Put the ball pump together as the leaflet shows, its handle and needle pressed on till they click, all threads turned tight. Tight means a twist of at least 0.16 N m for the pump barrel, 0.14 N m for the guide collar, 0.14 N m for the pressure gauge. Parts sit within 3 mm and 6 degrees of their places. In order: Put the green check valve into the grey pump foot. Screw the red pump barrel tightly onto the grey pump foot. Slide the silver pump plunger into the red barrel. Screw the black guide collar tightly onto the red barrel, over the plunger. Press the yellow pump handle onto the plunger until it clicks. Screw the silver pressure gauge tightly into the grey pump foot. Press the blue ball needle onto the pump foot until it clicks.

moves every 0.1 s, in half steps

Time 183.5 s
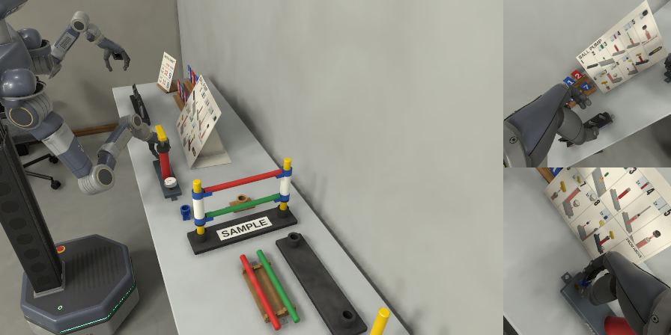C536 R399739599500600500574501567009t515534624i524559626m506558625r490541561l479540556e368702505 L346668669499600499407499463046t515484624i523423626m507423625r490460566l479461559e266668670

Rr500500497l500500498
R498494498l500500498e510494501
R500492498r500501497l500501498
R500492500t503518494i497490496m499492496l500501498
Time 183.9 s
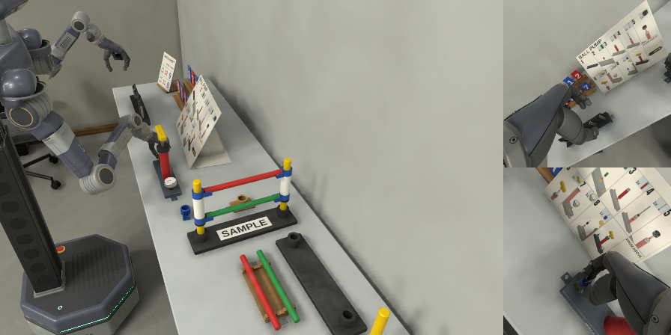C536 R399739599499600499574501567009t515534624i525558626m506558625r490541558l479540553e370702505 L346668669499600499407499463046t515484624i523423626m507423625r490460566l479461559e266668670

Rt503520493i497489496m499491496
Rt503522491i497488495m499490495r499501499l500501499
Rl500501499
R500494498t503522492r499501499
R500498496r500501499
R498500496t503517494i498491497m500493497
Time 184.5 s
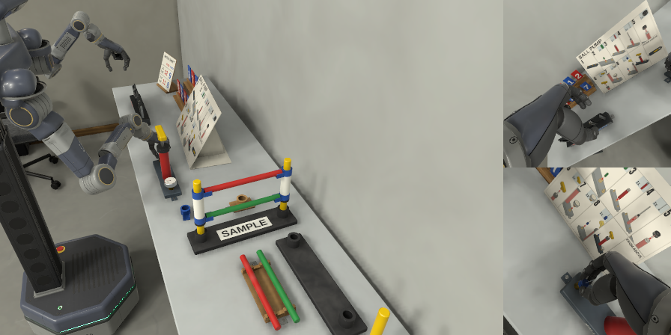C536 R399739600500600500574501567008t514534624i524558625m505557625r490542556l478542551e369702505 L346668669499600499407499463046t515484624i523423626m507423625r490460566l479461559e266668670

Rt501506498i499497499m500498499
Rt500499500i500501500m500501500r500499501
Rt500498500i500502500m500502500
Rt500497500i500503500m500503500
Rt500496500i500504500m500504500
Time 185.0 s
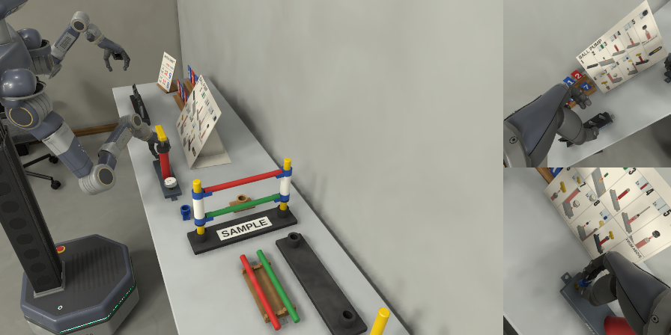C536 R399739599500600500574500567014t514531624i524561626m505560625r490542557l478542551e369702504 L346668669499600499407499463046t515484624i523423626m507423625r490460566l479461559e266668670

Rt500490500i500512499m500511500r500499502l500499504
Rt501492500i500509499r500499506l500499503
Ri500506500m501507500l500498506
R498500498
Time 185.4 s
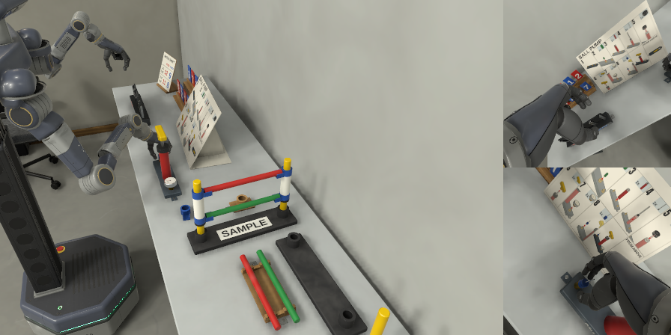C536 R399739599500600500574500567033t515523624i524571625m506570625r490540562l478540555e369702505 L346668669499600499407499463046t515484624i523423626m507423625r490460566l479461559e266668670

Rr500500502l501499504
Rr500500502
Rr500500502
Rr500500502l500500501
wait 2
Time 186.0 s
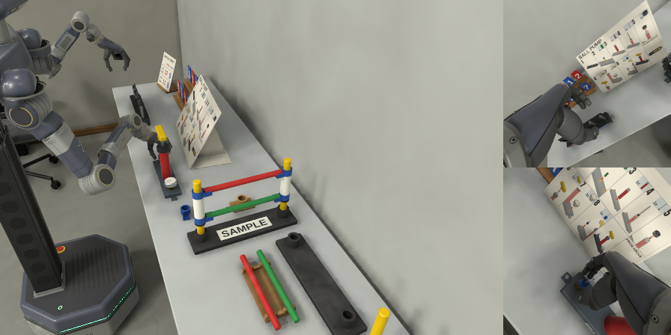C536 R399739599500600500574501567034t515522624i524572626m506571625r490540565l479539560e369702505 L346668669499600499407499463046t515484624i523423626m507423625r490460566l479461559e266668670

R498480498
R498458498
R500444498
R502436500500502500500
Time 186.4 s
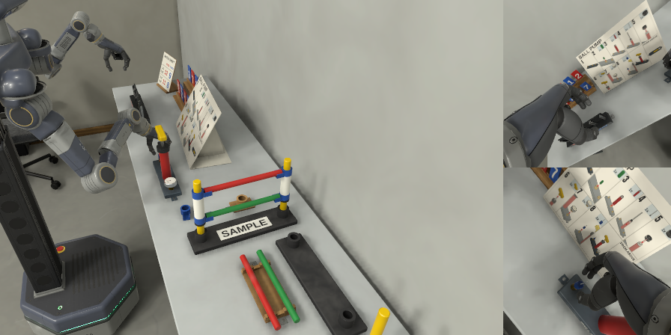C536 R399732599500600500574500567034t515522624i524572626m506571625r490540566l478539560e372700506 L346668669499600499407499463046t515484624i523423626m507423625r490460566l479461559e266668670

R509432515500506500500
R520426529500512500500e553458549
R530416534500518500500e559446560
R538408530500520500500e552442561
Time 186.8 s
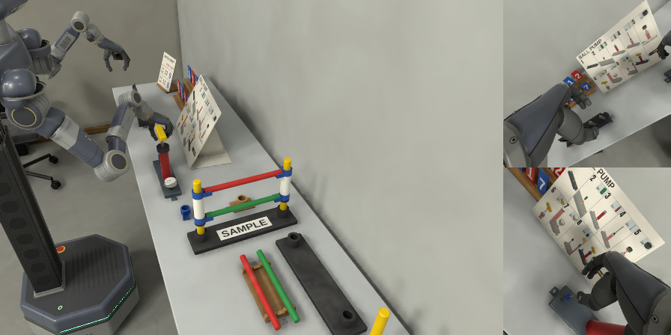C536 R403715605500600499580500560034t515522624i524572626m506571625r490540566l478539560e382692515 L346668669499600499407499463046t515484624i523423626m507423625r490460566l479461559e266668670

R543404519500520500500e543442553
R548404499500520500500e538444538
R552410473500520500500e533454514
R551420451500520500500e528464494
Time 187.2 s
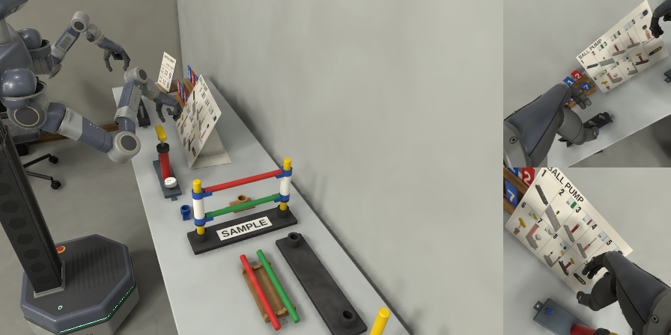C536 R414695605499600499588501547034t515522624i524572626m506571625r490540566l478539560e390680523 L346668669499600499407499463046t515484624i523423626m507423625r490460566l479461559e266668670

R550434431500518500500e522474473
R545446417500514500500e517484459
R540456406500508500500e511494445
R534464400
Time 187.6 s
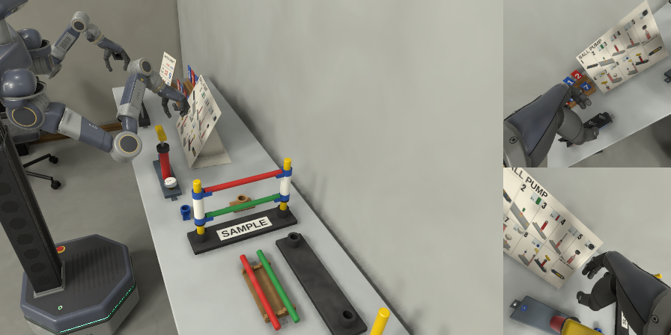C536 R424683588499600500593501538034t515522624i524572626m506571625r490540566l478539560e394676515 L346668669499600499407499463046t515484624i523423626m507423625r490460566l479461559e266668670

R530470398
R524474395
R520478393
R517480391e484506429
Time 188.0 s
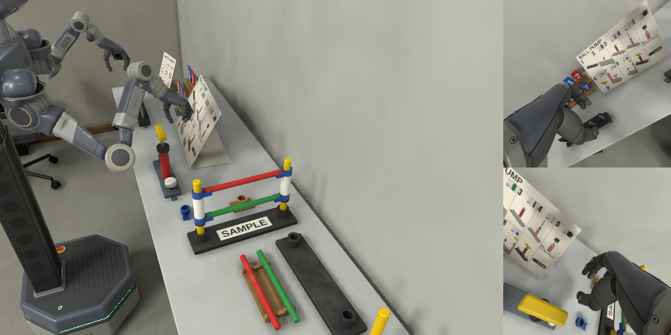C536 R430677569499600500593501538034t515522624i524572626m506571625r490540566l478539560e393678500 L346668669499600499407499463046t515484624i523423626m507423625r490460566l479461559e266668670

R513480391e482506429
R509482390e478508437
R503482392e474500428
R499480392e471480408
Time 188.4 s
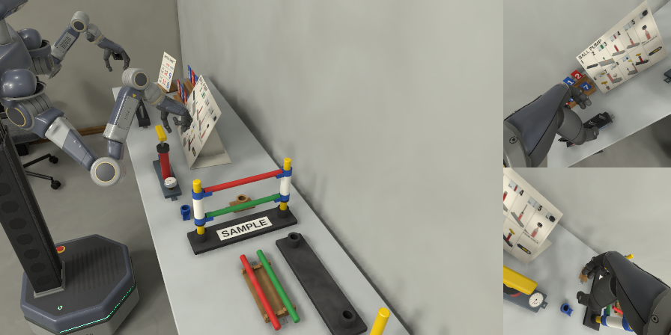C536 R432673542499600500593501538034t515522624i524572626m506571625r490540566l478539560e388679485 L346668668499600499407499463046t515484624i523423626m507423625r490460566l479461559e266668670

R496478396e468464396
R492478401e460460397
R491482423e463466422
R491486449e471474448
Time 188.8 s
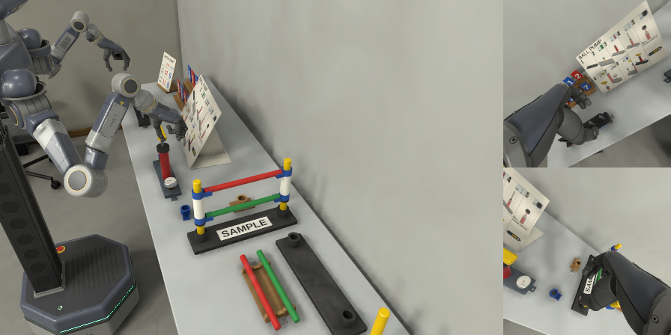C536 R431669521499600499593501538034t515522624i524572626m506571625r490540566l478539560e380672464 L346667668499600500407499463046t515484624i523423626m507423625r490460566l479461559e266668670

R495492476e484486471
hold
R500500500500502500500
hold
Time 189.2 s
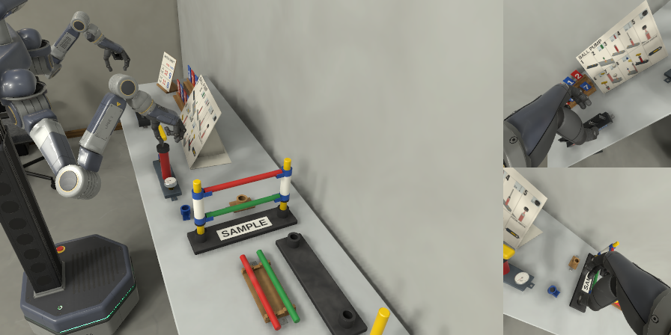C536 R431668518499600499593501537034t515522624i524572626m506571625r490540566l478539560e378670460 L346668668499600499407499463046t515484624i523423626m507423625r490460566l479461559e266668670

hold
R496498498
hold
hold
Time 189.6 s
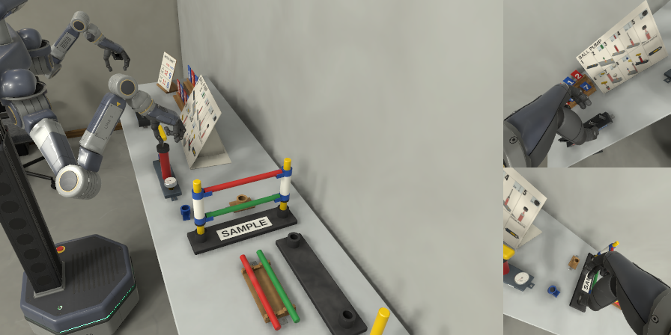C536 R431668518499600499593501537034t515522624i524572626m506571625r490540566l478539560e378670460 L346667668499600500407499463046t515484624i523423626m507423625r490460566l479461559e266668670

hold
hold
hold
hold
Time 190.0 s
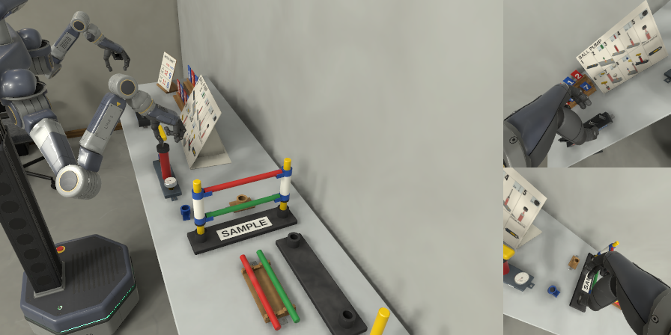C536 R431668518499600499593501537034t515522624i524572626m506571625r490540566l478539560e378670460 L346668668499600500407499463046t515484624i523423626m507423625r490460566l479461559e266668670

hold
hold
hold
hold
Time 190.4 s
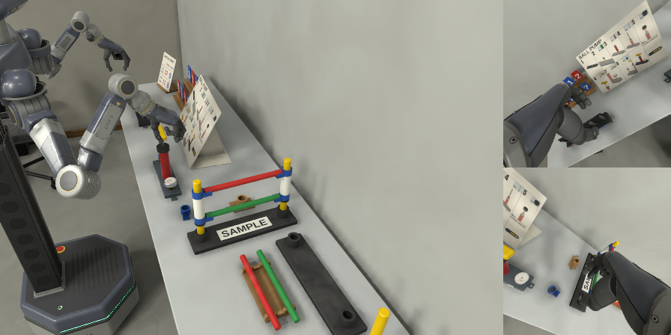C536 R431668518499600499593501537034t515522624i524572626m506571625r490540566l478539560e378670460 L346668668499600500407499463046t515484624i523423626m507423625r490460566l479461559e266668670

done
